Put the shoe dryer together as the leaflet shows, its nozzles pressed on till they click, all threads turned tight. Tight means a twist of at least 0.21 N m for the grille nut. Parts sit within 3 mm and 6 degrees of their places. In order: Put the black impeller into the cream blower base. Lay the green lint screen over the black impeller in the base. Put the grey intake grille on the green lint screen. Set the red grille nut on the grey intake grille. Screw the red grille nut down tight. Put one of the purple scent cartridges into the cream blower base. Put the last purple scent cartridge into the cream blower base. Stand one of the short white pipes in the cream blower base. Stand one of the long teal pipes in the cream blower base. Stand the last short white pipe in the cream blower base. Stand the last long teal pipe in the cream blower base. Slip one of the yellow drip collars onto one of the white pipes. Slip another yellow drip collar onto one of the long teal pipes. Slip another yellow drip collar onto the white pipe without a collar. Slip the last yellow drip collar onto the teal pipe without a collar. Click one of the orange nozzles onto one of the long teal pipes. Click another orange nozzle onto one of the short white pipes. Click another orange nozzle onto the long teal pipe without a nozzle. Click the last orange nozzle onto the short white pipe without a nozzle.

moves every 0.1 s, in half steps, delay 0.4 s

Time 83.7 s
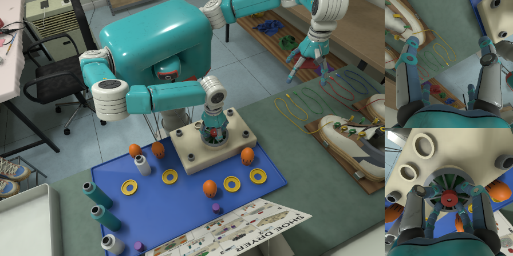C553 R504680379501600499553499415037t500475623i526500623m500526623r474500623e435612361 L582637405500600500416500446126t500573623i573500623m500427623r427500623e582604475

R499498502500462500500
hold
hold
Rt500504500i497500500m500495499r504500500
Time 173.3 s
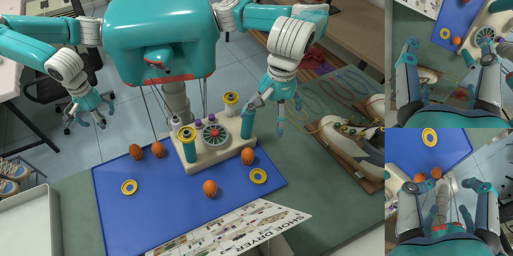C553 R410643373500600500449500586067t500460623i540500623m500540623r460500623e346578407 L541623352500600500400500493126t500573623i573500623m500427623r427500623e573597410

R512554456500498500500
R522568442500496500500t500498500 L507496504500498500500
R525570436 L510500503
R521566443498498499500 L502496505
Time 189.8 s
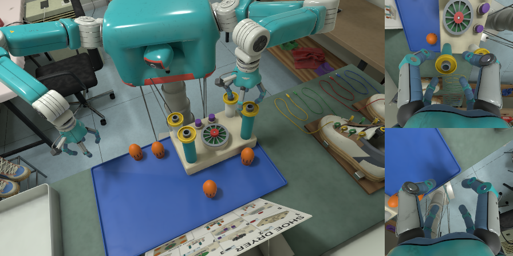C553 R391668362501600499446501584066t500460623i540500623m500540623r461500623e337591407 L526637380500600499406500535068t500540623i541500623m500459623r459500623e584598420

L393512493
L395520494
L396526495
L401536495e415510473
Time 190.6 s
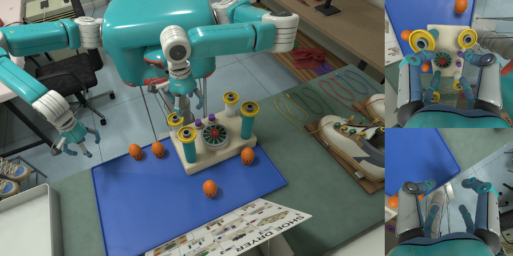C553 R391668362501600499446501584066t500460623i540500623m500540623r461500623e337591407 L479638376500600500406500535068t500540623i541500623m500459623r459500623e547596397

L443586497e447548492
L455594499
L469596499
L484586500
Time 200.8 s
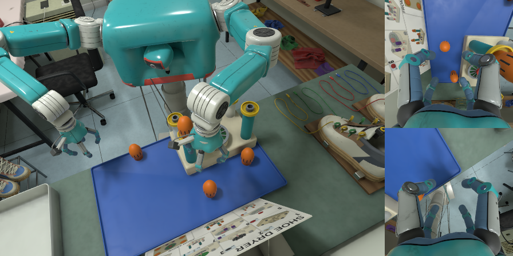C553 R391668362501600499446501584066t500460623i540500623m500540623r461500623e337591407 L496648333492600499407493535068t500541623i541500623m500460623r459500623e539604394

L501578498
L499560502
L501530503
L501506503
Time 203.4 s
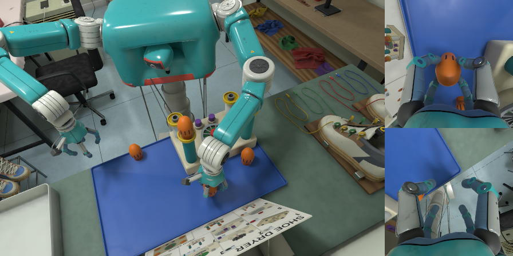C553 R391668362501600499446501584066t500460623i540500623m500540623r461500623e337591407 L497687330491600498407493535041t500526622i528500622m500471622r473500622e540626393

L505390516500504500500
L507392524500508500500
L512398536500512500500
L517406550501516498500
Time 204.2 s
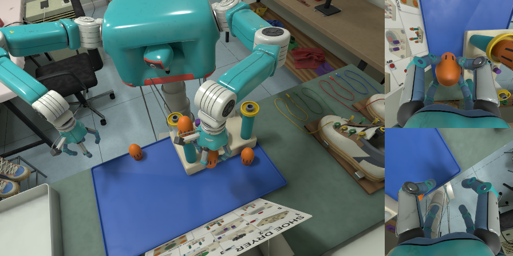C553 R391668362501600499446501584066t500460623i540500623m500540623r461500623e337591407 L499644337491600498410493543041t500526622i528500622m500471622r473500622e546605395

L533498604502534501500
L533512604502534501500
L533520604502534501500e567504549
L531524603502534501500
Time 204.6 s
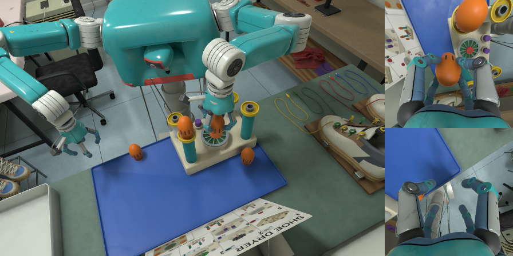C553 R391668362501600499446501584066t500460623i540500623m500540623r461500623e337591407 L505633356492600500421494561041t500526622i528500622m500471622r473500622e560599401

L532526601502532501500
L533528599502532501500
L531532598502532501500
L529536595502532501500
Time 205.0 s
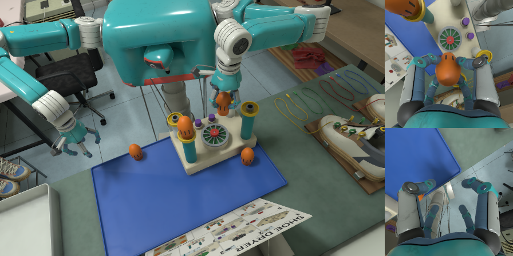C553 R391668362501600499446501584066t500460623i540500623m500540623r461500623e337591407 L513636378492600502440493579041t500526622i528500622m500471622r473500622e576599411

L523538576500526500500
L517536552501518498500
L508524527
L502510508
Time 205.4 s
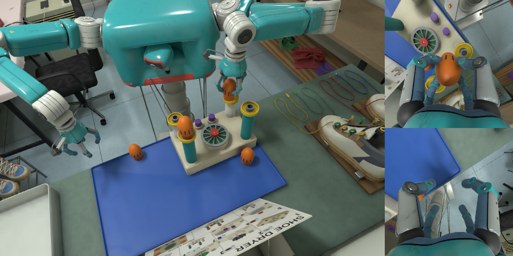C553 R391668362501600499446501584066t500460623i540500623m500540623r461500623e337591407 L520643400492600504461493592041t500526622i528500622m500471622r473500622e588602424

hold
hold
hold
L496502503497500501500
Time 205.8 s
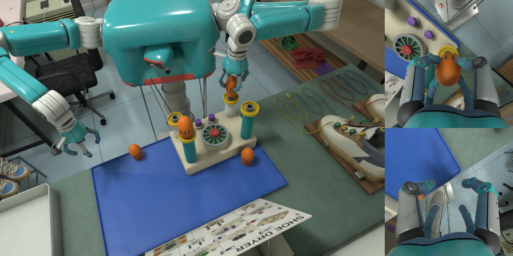C553 R391668362501600499446501584066t500460623i540500623m500540623r461500623e337591407 L523650409494600505471493596041t500526622i528500622m500471622r473500622e594604431

L495506504495500502500
L497506505
L501508503
L501512503
L499512502
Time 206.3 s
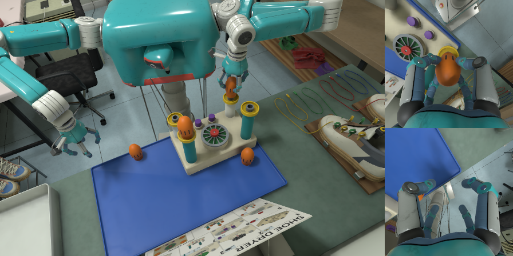C553 R391668362501600499446501584066t500460623i540500623m500540623r461500623e337591407 L522651409493600503471495596041t500526622i528500622m500471622r473500622e594605432

L499506502
hold
hold
L499508502e500500500
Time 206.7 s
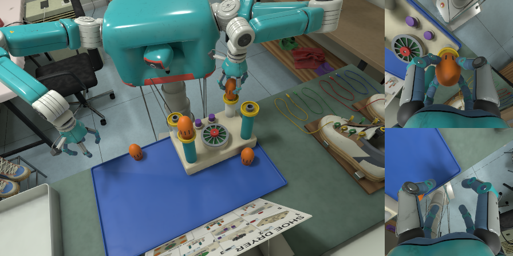C553 R391668362501600499446501584066t500460623i540500623m500540623r461500623e337591407 L522654410493600503471495596041t500526622i528500622m500471622r473500622e594606432

L499514502e500502500
L501518503
L501520503
L499524502
L499522502
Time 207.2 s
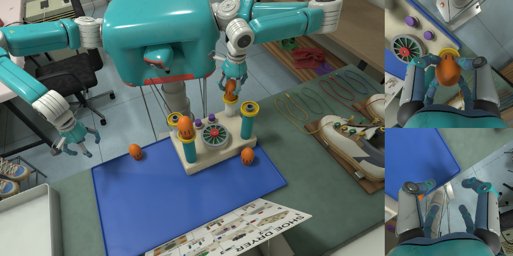C553 R391668362501600499446501584066t500460623i540500623m500540623r461500623e337591407 L522655410493600503471495596041t500526622i528500622m500471622r473500622e594606432

L501524503
L501520503
L501510503
L499502502
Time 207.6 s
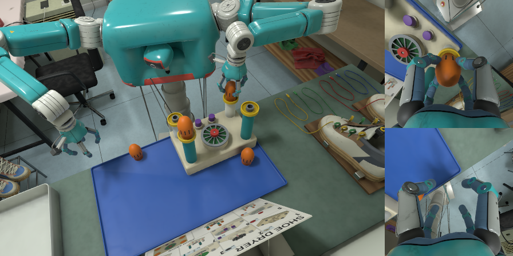C553 R390668362501600499446501584066t500460623i540500623m500540623r461500623e337591407 L522657409493600502471496596041t500526622i528500622m500472622r473500622e594607432

L499500502
hold
hold
hold
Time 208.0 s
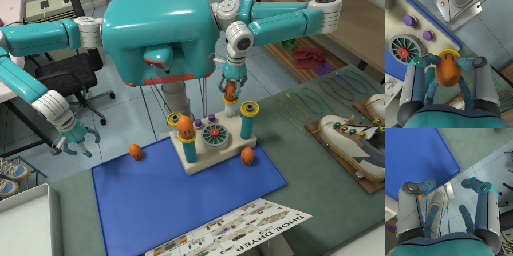C553 R390668362501600499446501584066t500460623i540500623m500540623r461500623e337591407 L522657410493600502471496596041t500526622i528500622m500472622r474500622e594607432

L501498503t500479491i471500486m500529487r529500486
L501498503500500500500t500493498i489500497m500511497r511500497
L499498502t500501500i501500500m500499500r499500500
L499498502t500502500i502500500m500498500r498500500
Lt500503500i503500500m500498500r498500500
L500494500t500503500i503500500m500497500r497500500
L501468498
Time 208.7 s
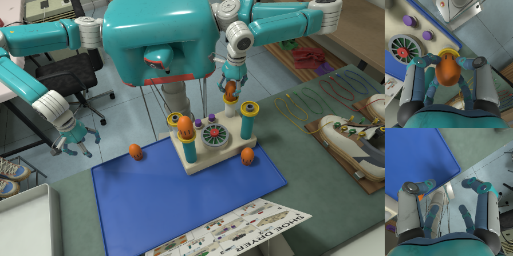C553 R391668362501600499446501584066t500460623i540500623m500540623r461500623e337591407 L522656410493600503471496596042t500526623i528500623m500471622r473500622e594607432

L502438492500496500500t500502500
L505420473501488498500t500502500i501500500m500500501r498500500
L510414456501478498500t500503500i501500500r498500500
L515430438503472499500i501500500m500500501e483476484
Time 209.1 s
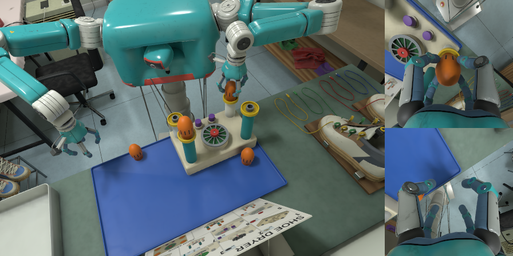C553 R391668362501600499446501584066t500460623i540500623m500540623r461500623e337591407 L522656410493600503471495596048t500530623i531500623m500468622r470500623e594606432

L516452427503466499500e482482479
L517472421502464496500i501500500r499500500
L517488421502464496500
L517502421503464499500
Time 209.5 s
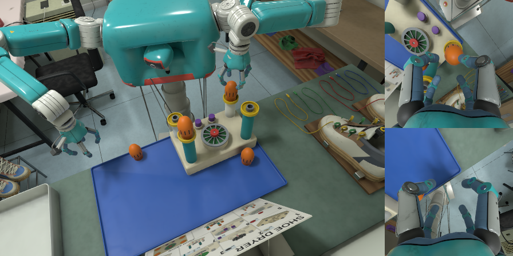C553 R391668362501600499446501584066t500460623i540500623m500540623r461500623e337591407 L524640404493600503462495593053t500532623i533500623m500467623r467500623e592601431

L519510422503462499500
L518522424501462498500
L517538425501466498500
L515562433503470499500
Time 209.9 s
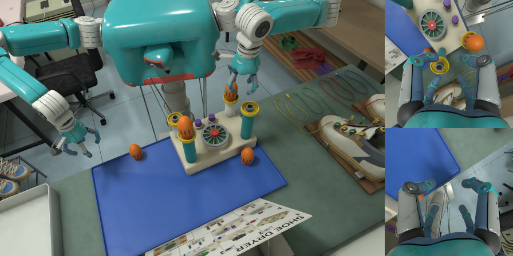C553 R391668362501600499446501584066t500460623i540500623m500540623r461500623e337591407 L527633387494600504439493579054t500534623i534500623m500466624r466500623e588599425

L512582448503474499500
L508594468500484500500e498538490
L503598486498492499500
L502602496
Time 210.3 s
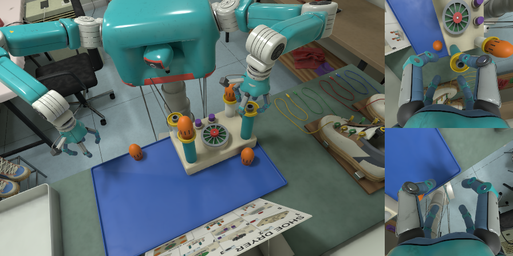C553 R391668362501600499446501584066t500460623i540500623m500540623r461500623e337591407 L531639369493600504420492559054t500534623i534500623m500466624r466500623e584602418

L500600500
L499586502
L498568504
L500536504
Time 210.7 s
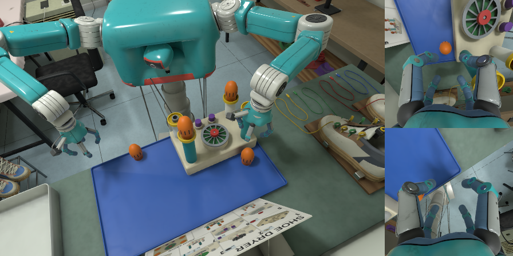C553 R391668362501600499446501584066t500460623i540500623m500540623r461500623e337591407 L533659361493600505412491547054t500534623i534500623m500466624r466500623e582611415

L501508503
hold
hold
hold
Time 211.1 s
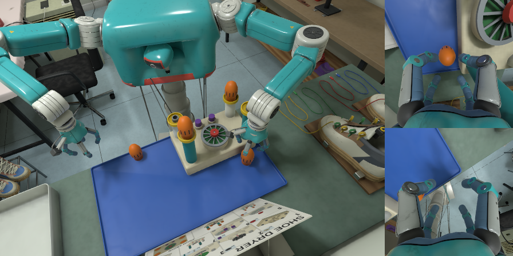C553 R391668362501600499446501584066t500460623i540500623m500540623r461500623e337591407 L533680360493600505412492547054t500534623i534500623m500466624r466500623e582621414

L500516500499498502500i499500500m500501499
L502536501m500500499
L501546503
L501544503
L499536502
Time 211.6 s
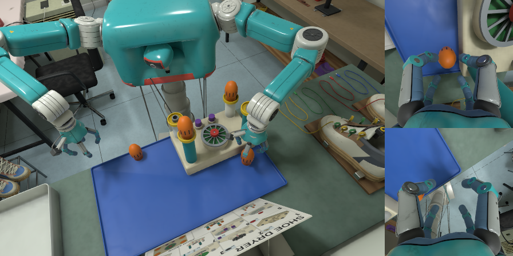C553 R391668362501600499446501584066t500460623i540500623m500540623r461500623e337591407 L534682360493600504412492547054t500534623i534500623m500467623r466500623e583622414

L499528502
L501514503
hold
hold
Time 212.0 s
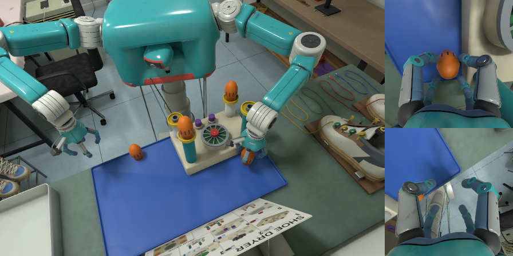C553 R391668362501600499446501584066t500460623i540500623m500540623r461500623e337591407 L534692360492600504412491547054t500534623i533500623m500466623r466500623e582627414

hold
Lt500496500i496500500m500504500r504500500
hold
Lt500496500i496500500r504500500
Lt500496500i496500500m500504500r504500500
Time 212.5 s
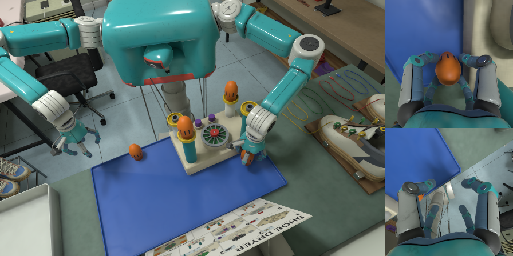C553 R391668362501600499446501584066t500460623i540500623m500540623r461500623e337591407 L534694360492600504412491547054t500534623i533500623m500466623r466500623e582628414

Lt500496500i496500500m500504500r504500500
Lt500501500i501500500m500499500r504500500
Lt500495498i491500497m500508498r508500498
Lt500483493i476500489m500523490r522500490
Lt500474487i464500479m500535480r534500480
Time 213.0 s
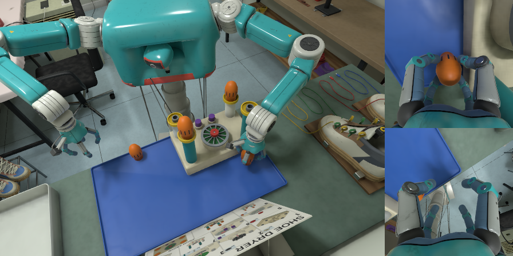C553 R391668362501600499446501584066t500460623i540500623m500540623r461500623e337591407 L534694360492600504412491547046t500530623i530500623m500470623r470500623e582628414

Lt500473486i463500478m500537478r536500478
L500480500
L500452500m500536479
L499422502
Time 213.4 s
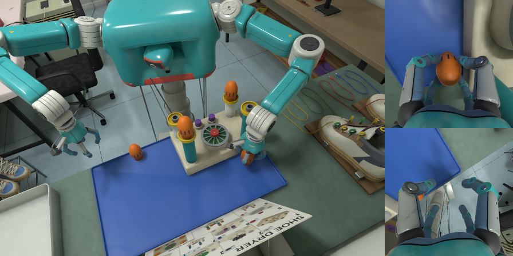C553 R391668362501600499446501584066t500460623i540500623m500540623r461500623e337591407 L534694360492600504412491547043t500528622i528500623m500472623r472500623e582628414

L499404502
L499396502
L498396504
L500394504e500448504
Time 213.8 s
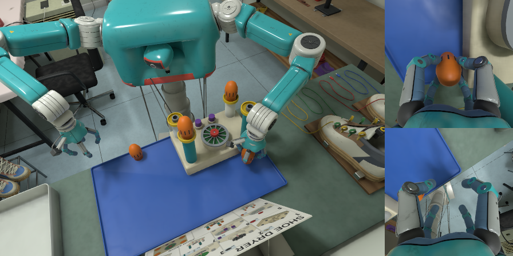C553 R391668362501600499446501584066t500460623i540500623m500540623r461500623e337591407 L534688360492600504412491547041t500527622i527500622m500472622r473500622e583624415

L501394507e496446503
L501396512
L500398516
L501402523
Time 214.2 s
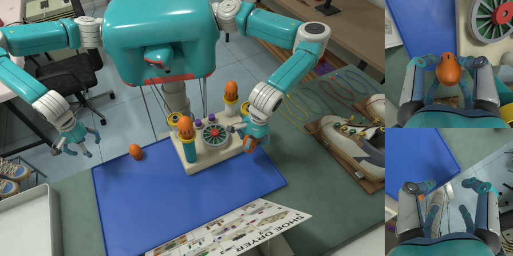C553 R391668362501600499446501584066t500460623i540500623m500540623r461500623e337591407 L534668361492600504412491547041t500527622i527500622m500472622r473500622e583616415

L503410533
L501434548
L502466564
L503492567
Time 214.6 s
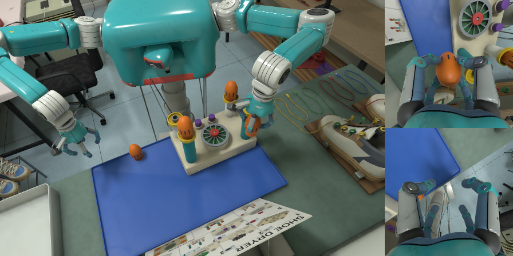C553 R391668362501600499446501584066t500460623i540500623m500540623r461500623e337591407 L534646363492600504412491547041t500527622i527500622m500472622r473500622e583605416

L503514554
L501518532
L500512513
L500504504
